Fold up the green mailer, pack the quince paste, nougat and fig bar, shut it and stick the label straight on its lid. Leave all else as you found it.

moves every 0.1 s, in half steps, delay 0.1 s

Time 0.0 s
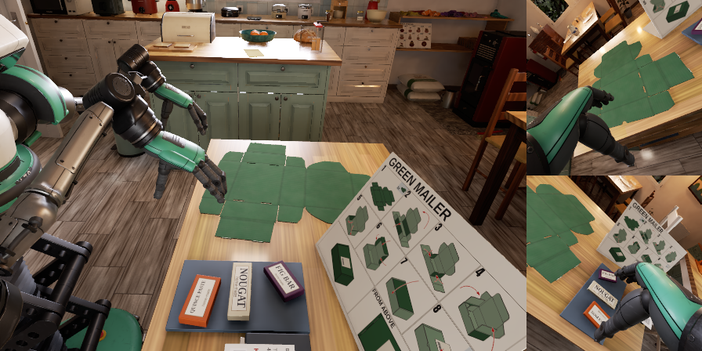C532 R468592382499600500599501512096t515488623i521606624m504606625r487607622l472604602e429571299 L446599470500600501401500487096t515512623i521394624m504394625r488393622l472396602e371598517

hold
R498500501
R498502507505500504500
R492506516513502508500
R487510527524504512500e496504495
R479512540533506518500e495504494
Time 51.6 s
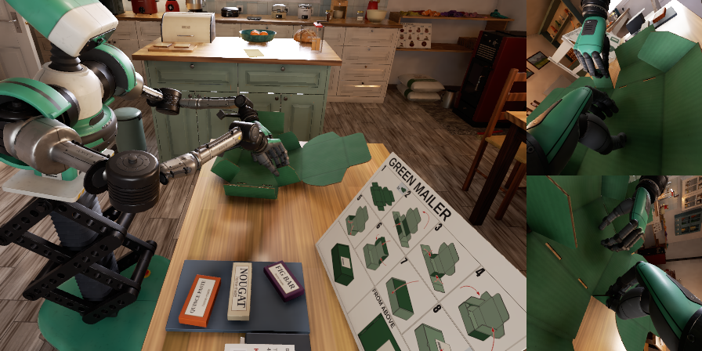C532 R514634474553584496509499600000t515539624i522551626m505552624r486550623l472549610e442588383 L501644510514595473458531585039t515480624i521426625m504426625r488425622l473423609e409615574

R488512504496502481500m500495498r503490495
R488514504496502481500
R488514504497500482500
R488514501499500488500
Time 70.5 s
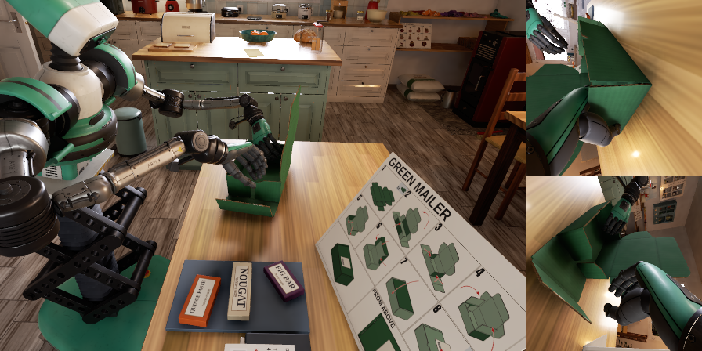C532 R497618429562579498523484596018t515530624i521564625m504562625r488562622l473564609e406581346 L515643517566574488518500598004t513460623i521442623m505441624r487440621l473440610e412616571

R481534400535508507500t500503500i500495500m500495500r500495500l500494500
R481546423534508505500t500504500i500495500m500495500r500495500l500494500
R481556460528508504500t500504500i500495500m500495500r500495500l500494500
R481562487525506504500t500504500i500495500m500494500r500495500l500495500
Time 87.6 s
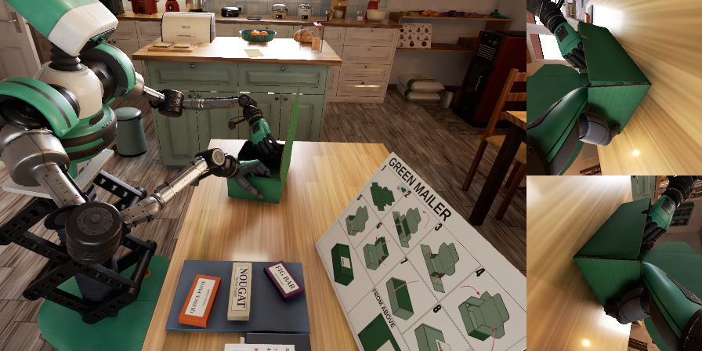C532 R504644458566574487520500598010t515530625i521555626m504554626r488556622l473557609e425608370 L515643517566574489517499598004t513460623i521442623m505441624r487440621l473440610e412616571

R504514495t500505499i500498499m500500499r500494500l500495500
R504514492t500504499i500501499m500503499r500499500l499499500
R503516490t500502499i500509500m500508500r500504500l499507500
R503520490t500499500i500511501m500508500r500509500l500509500
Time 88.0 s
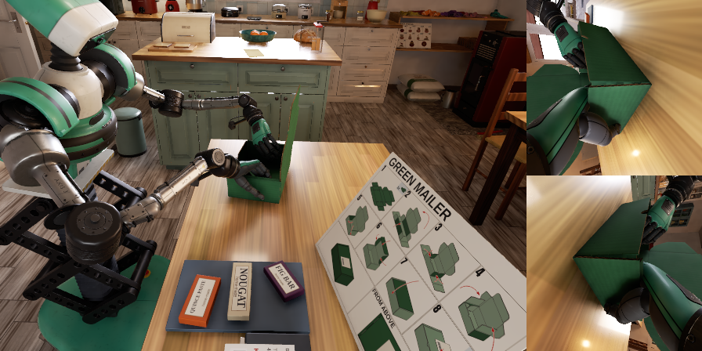C532 R504644458566574487520500598010t515531624i521556626m504557625r488554622l472555609e425608369 L515643517566574489517499598004t513460623i521442623m505441624r487440621l473440610e412616571

R503526490i500507500m500507500r500508500l500507500
R503530490r500507500l500507500
R503534488i500500499
R503540488
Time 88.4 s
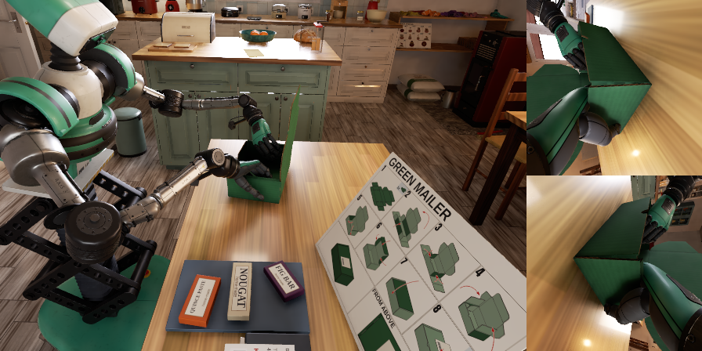C532 R503644458565575487520500598018t515530625i521563626m504563625r488563622l472565609e425608369 L515643517566574489517499598004t513460623i521442623m505441624r487440621l473440610e412616571

R504542485
R505542486
hold
hold
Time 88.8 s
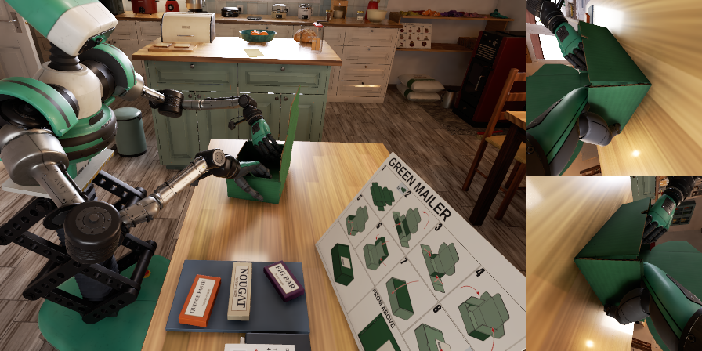C532 R503644458563576487520500598019t515530625i521563625m504564625r488564622l472566609e425608369 L514643516566574489517499598004t512460623i521442623m505441624r487440621l472440610e412616571

hold
Rt500502500i500497500m500498500r500497500l500497500
Ri500495500m500495500r500494500l500494500
Ri500495500
Ri500494500m500495500r500494500l500494500
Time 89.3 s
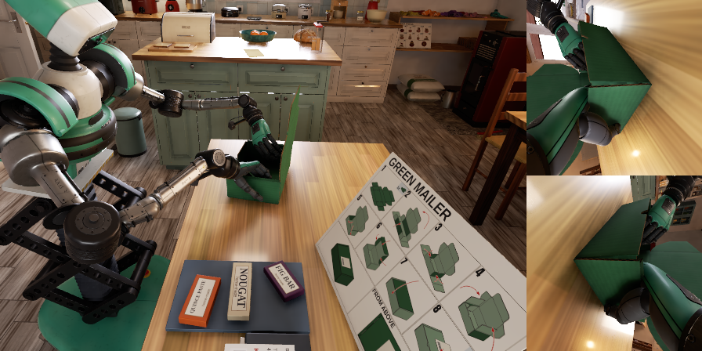C532 R503644457563577487520500598016t515530625i521560626m504561625r488560622l472562609e425608369 L514643516566574489517499598004t512460623i521441623m505441624r487440621l472440610e412616571

Ri500494500m500495500r500494500l500494500
Ri500494500m500495500r500494500l500494500
Ri500494499m500495500r500495500l500495500
Rm500495500
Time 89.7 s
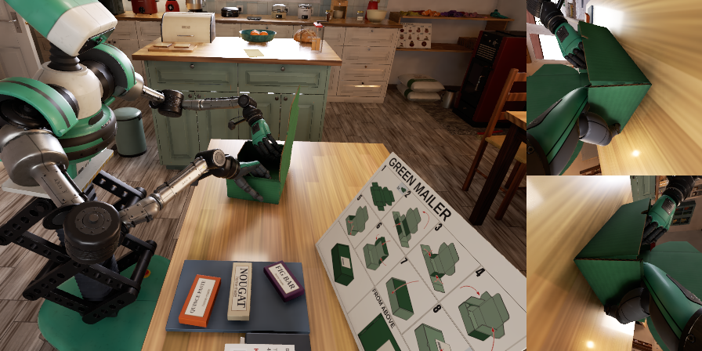C532 R503644457563577487520500598009t515530625i521553626m504554625r487553622l472554609e425608369 L514643516566574489517499598004t512460623i521441623m505441624r487440621l472440610e412616571

Rt502516496i499493497m500498499r500497499l500496500
Rt503528490i498487494m500496497r501495498
Rt505538483i498482491m501493495r501494497
Rl501498499
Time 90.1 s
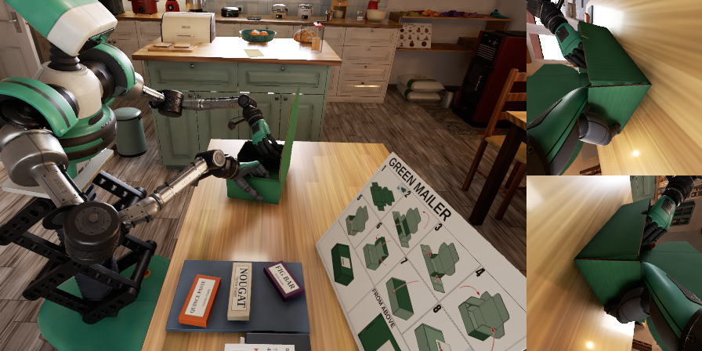C532 R503644457563577487520500598006t515532625i520552625m504553625r487552622l472551610e425608369 L514643516566574489517499598004t513460623i521441623m505440624r487440621l472440610e412616571

R507540490t505537482i499481491m501492496l501497499
R507542490
R507544490r501495498l501498499
R507544490t505536483l501498499
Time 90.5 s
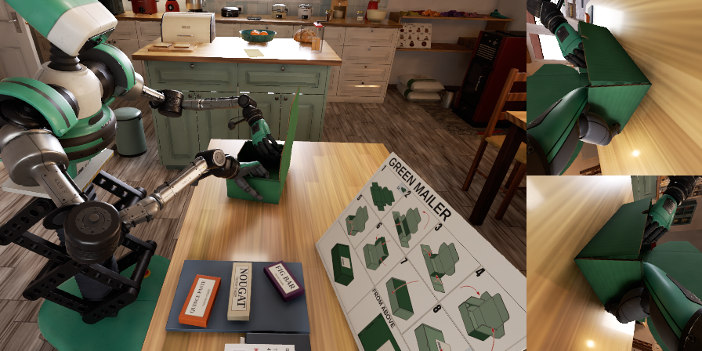C532 R503645457563576487520501598004t515533624i522551625m505551624r487551622l472551609e425608369 L514643516566574489517499598004t513460623i521441623m505440624r487440621l472440610e412616571

R507546490
hold
hold
R507522490 L507508502
R510502490 L510498503
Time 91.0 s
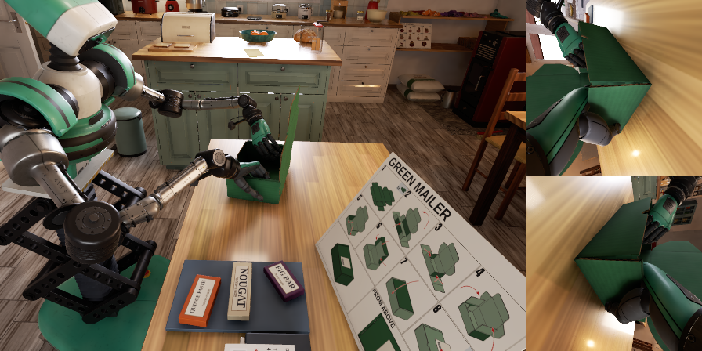C532 R503645457563577486520501598004t514533624i522551625m505552624r488551622l472551609e425608369 L514643516566574489517499598004t513460623i521441623m505440624r487440621l472440610e412616571

R519496486 L517498500
R530498480501496487500 L527498493
R538500477 L533500488498500497500
R541502475 L536502488
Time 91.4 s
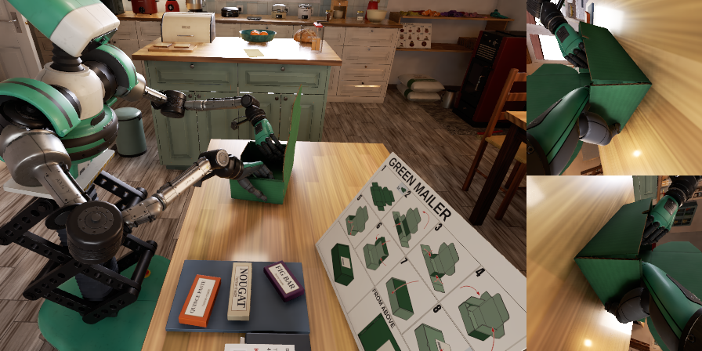C532 R507644455565575486519502598004t515533624i522551625m505552624r488551622l472551609e426607369 L519642514567574489518499598004t513459623i521441624m505440624r487439621l473439610e415616569

R541508478502496493500 L536508488499498498500t505473487i499513495m500509497l501502499
R535512480 L530512490
R522512486 L519512496
R513510491 L511510502497500500500
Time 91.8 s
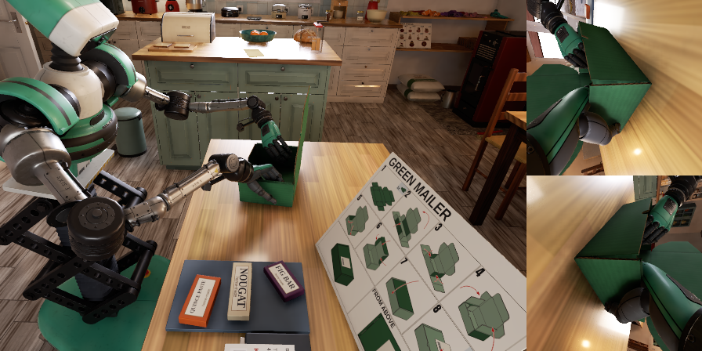C532 R513644452565575487518501598004t515533624i522551625m505552624r488551622l472551609e427605370 L524643511567574490517499599004t513459623i520441624m505440625r487439621l473440609e420616564

hold
hold
R507506492t501519494i498491496m500496498r500497499l500499500 L505504504t502486494i500507498m500505498r500502499l500501500
R507502492t499500500i500499500m500499500r500499500l499500500 L505500504t500499500i500500501m500501500r500501500l500501500
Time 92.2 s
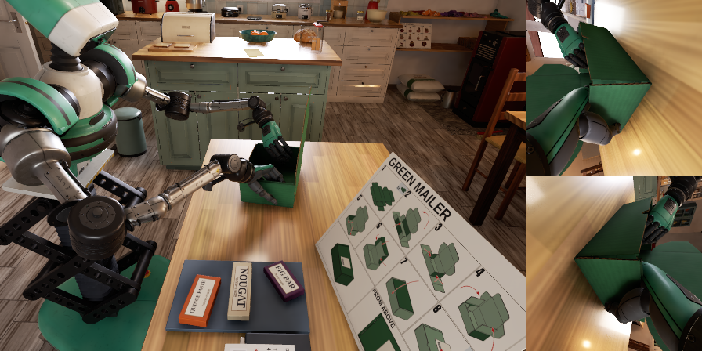C532 R514644452565575487518501598004t515532625i522552625m505552625r487552622l472551610e427605370 L524642511566574489517499599004t513459623i520440624m505440625r487439621l473439609e420616564

R507498492t500499500i500501500m500501500r500501500l500501500 L505498504t500501500i500499500m500499500r500499500l500499500
R505496494t500499500i501502500m500502500r500502500 L505494504t500501500i500499500m500498500r500498500l500498500
R502494493t500499499i500502499m500502499r500503500l501502500 L504492505t500502499i500498499m500498499r500497500l500497500
R499490496t500498499i500502499m500503499r500503500l499503500e499490491 L501488504t500502500i500498500m500498500r500497500l500497500
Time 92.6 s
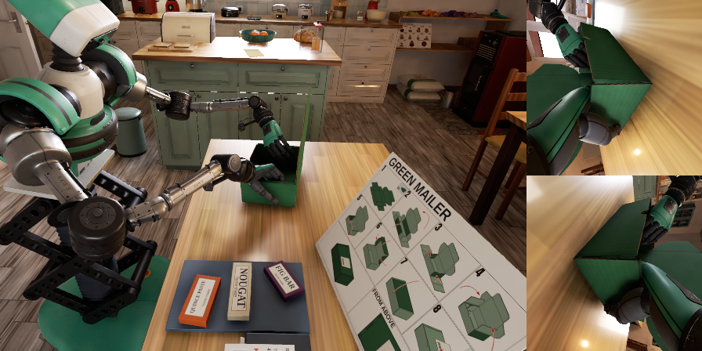C532 R514643452566574487518501598009t515531625i522554626m505554625r487554623l473553610e427605369 L525642511567574489517499599009t512461623i521438624m505437625r487437622l473437609e420616564

R500480497t500494499i501513500m500509500r501510499l499513500 L501478504t501512501i500490500m500492500r500494500l499492500
R500464500t500498500i500509500m500506501r500507499l500510499 L500462503t502509501i500493500m500495500r500497500l500495500
R500434500t500495501i499512500m500509501r500507499l499512500 L491436501t502513501i500489501m500491500r500493500l500492500
R499406498t500492501i498510500m500512501r500509500l501510500 L481414501t501514501i500488501m500490500r500489500l500489500
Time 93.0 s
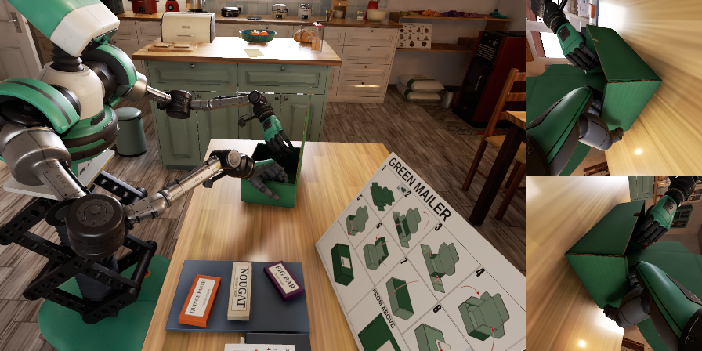C532 R515635451567573488518500598022t515527624i522565625m505562625r488562622l473564609e428601368 L524634512567573489517500599027t514472624i521429625m505430625r487432622l473430609e421614566

R495392489t500487500i499513500m499514500r500516500l500513501 L478412504496496501500t501517501i500484501m500486501r501488500l500485500
R488398477501502502500t500484500i499515500m499515500r500520500l499518500 L482422503488490501500t501517500i500484500m500485500r501487500l500487500e494478522
R478422456504508505500t500484500i500515500m500516500r500515500l500516500 L488444504481482504500i500491500m500491500r500490500
R472444441508518507500t500490500m500513500r500512500 L492458503475476506500i500498500r500493500
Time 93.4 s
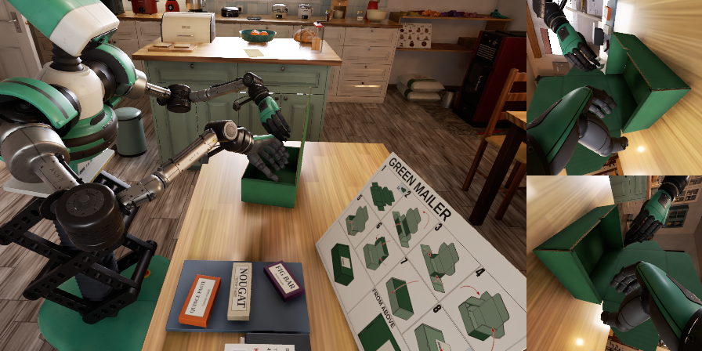C532 R512615447566574488520499598056t515510625i521582625m504580625r487582622l472584610e427593364 L521618513567573488510507599063t515490624i521410625m504414625r488416622l473414610e419609570

R469464431511526509500m500508500 L495466506470474507500t500503500i500502500l500498500
R468474429515532511500i500502500l500503499 L499464508470474507500i500503500l500497500
R468482429515534511500 L499466513472472506500
R468486429515534511500 L502468513472472506500
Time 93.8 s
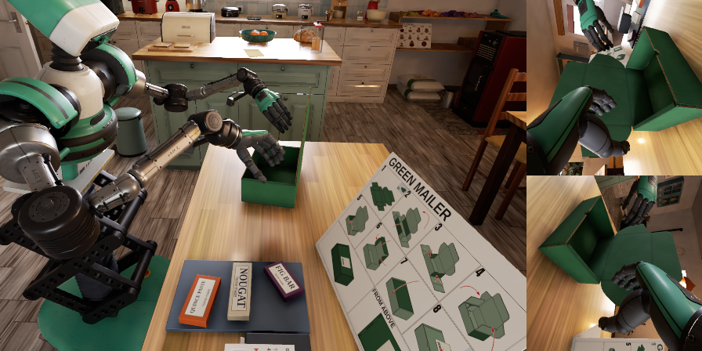C532 R505609432558580482540492591067t515505624i521588625m504588625r487588622l472589609e418590355 L520611514566574486490527596065t515493624i521413626m504413625r488413622l473412609e415611573

R468490429515534511500l500501500 L505470516472472506500
R469492426515534511500 L510472520472472506500
R469496426514534512500 L512476523472474506500
R469496426515534514500 L516480525472474506500
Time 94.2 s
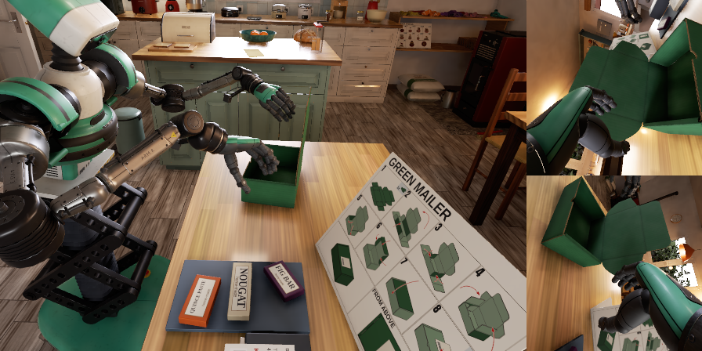C532 R498608417547586479561486578068t515505624i521588625m504588625r487588622l472591609e407587347 L522605518566573484471545584065t515494624i521413626m504413625r488413622l473412610e412612574

R470498428517534513500 L517484527472472506500
R469498426515534511500 L519488526472472506500
R469500426515534511500 L520492527472472506500
R467500428514534512500 L521492529472472506500
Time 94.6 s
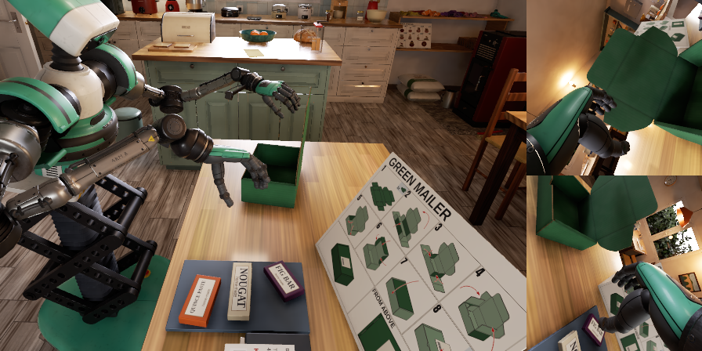C532 R491608402534592479579484559068t515505624i521588625m504588625r487588622l472590609e394580342 L526602524566573482454559566065t515494624i521413626m504413625r488413622l473412610e410614574

R469502426514534512500 L521494529472472506500
R467504425515534511500 L523494528472474506500
R467506425515534511500 L522496526472474506500
R469506426515534511500 L520494527472472506500
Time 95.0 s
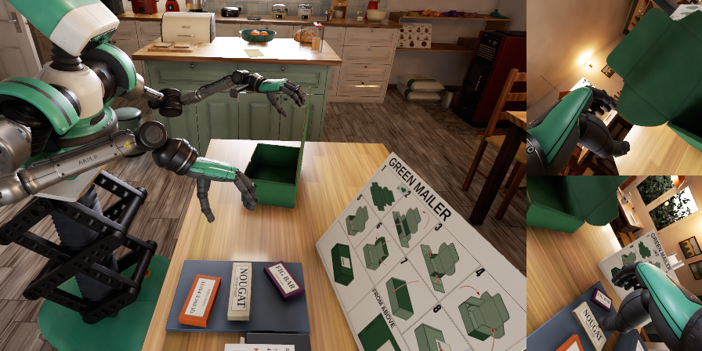C532 R484608387522596483592486537068t515505624i521588625m504588625r487588622l472590609e381572339 L530601530567572480440568543065t515494624i521413626m504413625r488413622l473412610e410617572

R469510426515534514500 L521494529472472506500
R469514426517534513500e452478503 L520494527475474506500
R470522428515534511500e456480505 L513498518484482505500
R472530431515534511500
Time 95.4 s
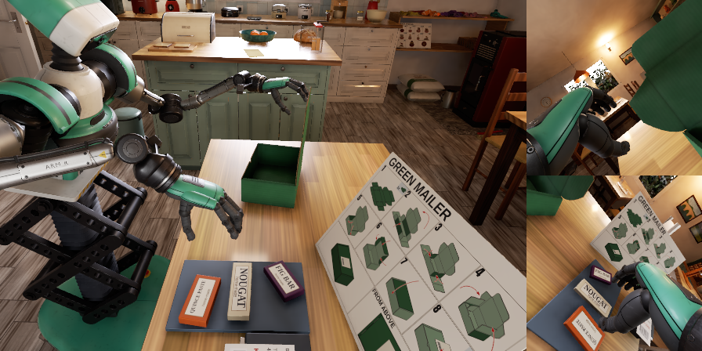C532 R478611372511599490599491512068t515505624i521588625m504588625r487588622l472590609e371567340 L534600535568571479432571520065t515494624i521413626m504413625r488413622l473412610e411621567

R476548446514534512500
R486562463513532511500
R494580482511526509500
R500586493508518507500
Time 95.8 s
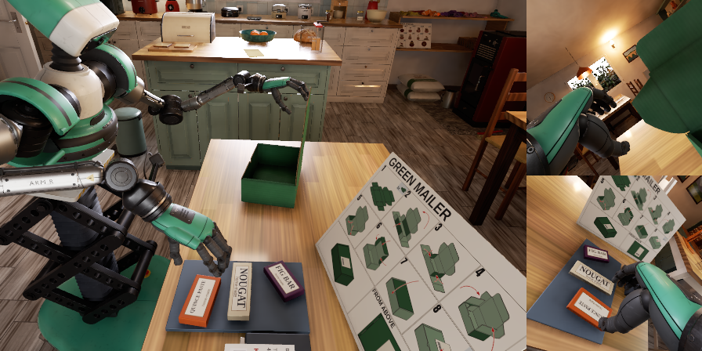C532 R474624364501600499599498489068t515505624i521588625m504588625r487588622l472590609e369565340 L534600535568571480432571519065t515494624i521413626m504413625r488413622l473412610e411621567

R500558500
R498522501
hold
R498498501500500500500
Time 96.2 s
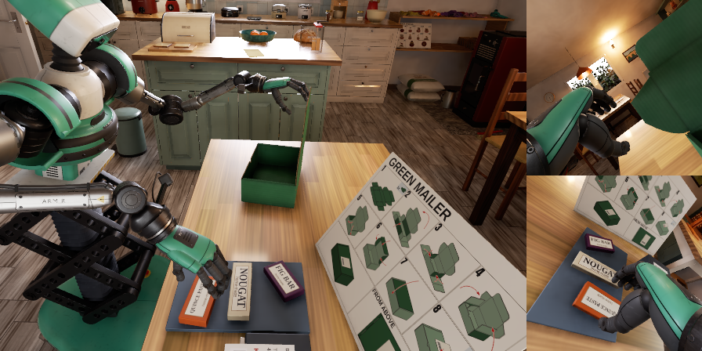C532 R474631364500600500599500485068t515505624i521588625m504588625r487588622l472590609e371566340 L534600535568571480432571519065t515494624i521413626m504413625r488413622l473412610e411621567

hold
R502500499
R500514500
R498540504 L500500500
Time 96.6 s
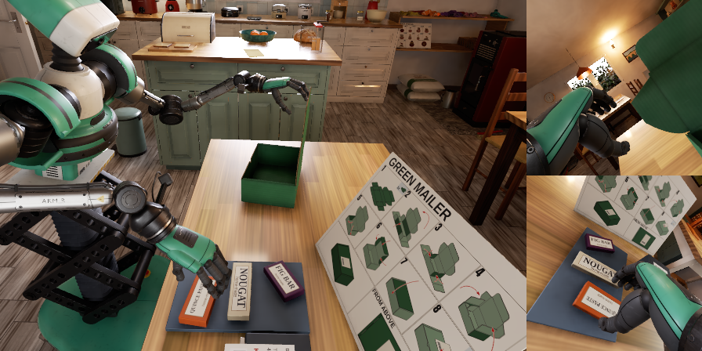C532 R474632364500600500599500485068t515505624i521588625m504588625r487588622l472590609e371566340 L534600535568571480432571519065t515494624i521413626m504413625r488413622l473412610e411621567

R499558506500498500500
R500558503
R500544500
R498522501
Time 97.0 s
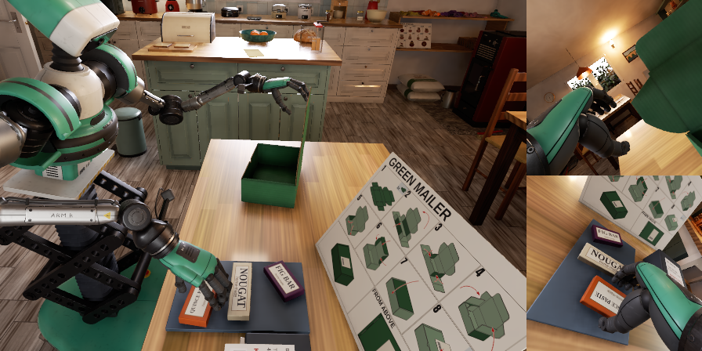C532 R474643365500600500599500486068t515505624i521588625m504588625r487588622l472590609e374569339 L534600535568571480432571519065t515494624i521413626m504413625r488413622l473412610e411621567

hold
hold
Rt500505500i500495500m500495500r500495500l500495500
hold
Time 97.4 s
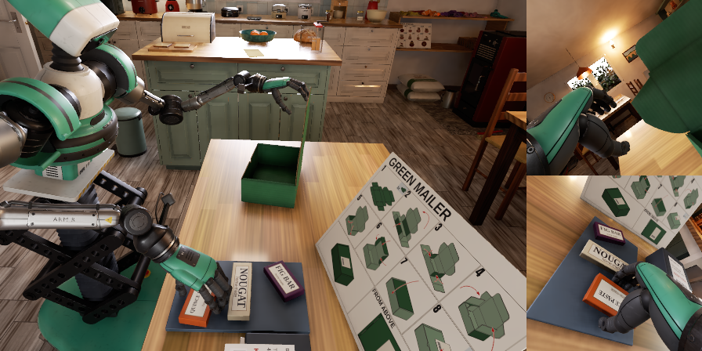C532 R474644365500600500599500486066t515506624i521587625m504587625r487587622l472589609e374569339 L534600535568571480432571519065t515494624i521413626m504413625r488413622l473412610e411621567

Ri500495500m500495500l500496500
Rt500504500i500495500m500495500r500495500l500495500
Rt500504500i500495500m500495500r500495500l500494500
Rt500504500i500495500m500495500r500495500
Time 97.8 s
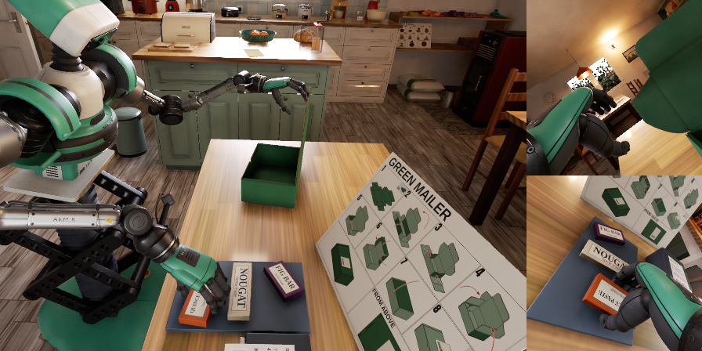C532 R474644365500600500599500486055t515511625i521581625m504581626r488581622l473582609e374569339 L534600535568571480432571519065t515494624i521413626m504413625r488413622l473412610e411621567

Rt500499500i499500500m500498500r500495500l500495500
Rt500504500i500499500r500495500
Rt500509499i500497499m500499499r500499500
Rt500513499i500494499m500498499r500498499
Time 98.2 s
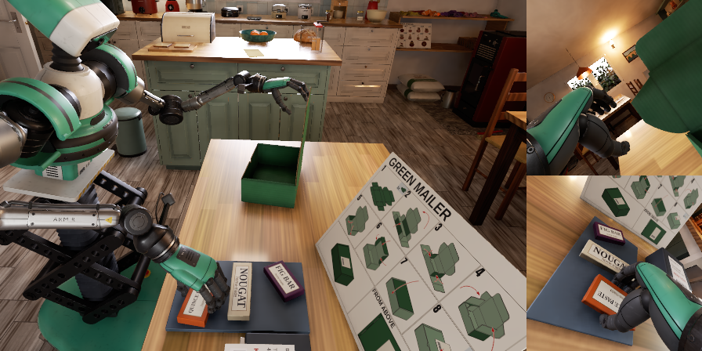C532 R474644365500600500599500486053t515511625i521579625m504579625r487578622l473577609e374569339 L534600535568571480432571519065t515494624i521413626m504413625r488413622l473412610e411621567

Rr500497499
Rt500512499i500493500m500495500r500497499l500498500
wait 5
R498496497
R496494498
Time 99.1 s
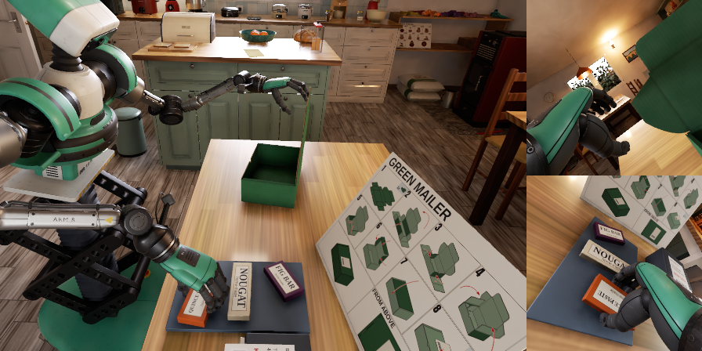C532 R473644365500600500599500486051t516513624i521578626m504578626r487577621l473575609e374569339 L534600535568571480432571519065t515494624i521413626m504413625r488413622l473412610e411621567

hold
hold
hold
R500452500
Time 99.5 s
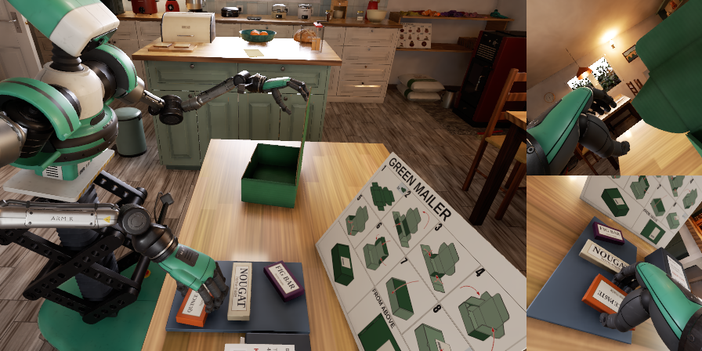C532 R473643365500600500599500486051t516513624i521578626m504578626r487577621l473575609e373568339 L534600535568571480432571519065t515494624i521413626m504413625r488413622l473412610e411621567

R500406500
R503382510
R506390525500496500500
R517414557500484500500
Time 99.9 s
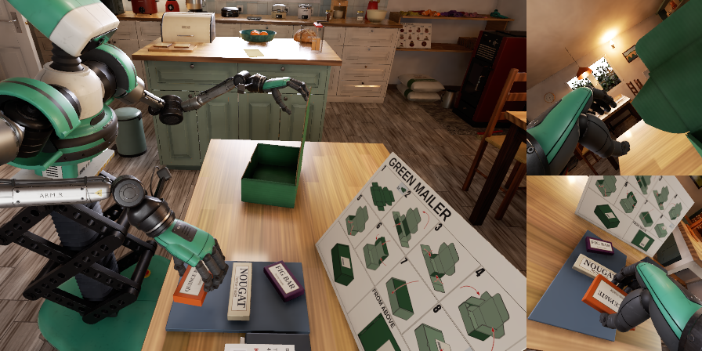C532 R474623367500600500599500487051t516513624i521578626m504578626r487577621l473575609e370565340 L534600535568571480432571519065t515494624i521413626m504413625r488413622l473412610e411621567

R527440584500470500500
R533464602500462500500
R535476608500460500500
R536484610500460500500
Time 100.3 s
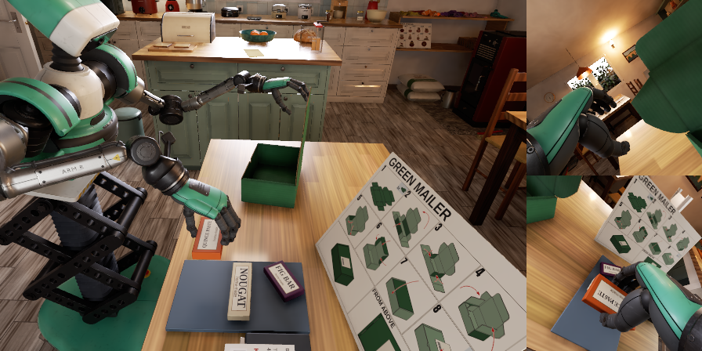C532 R481614389500600500599500514051t516513625i521578626m504578626r487577621l473575609e383574339 L534600535568571480432571519065t515494624i521413626m504413625r488413622l473412610e411621567

R535490613500462500500e595550518
R535496613500462500500
R535498613500462500500
R534502611503460500500
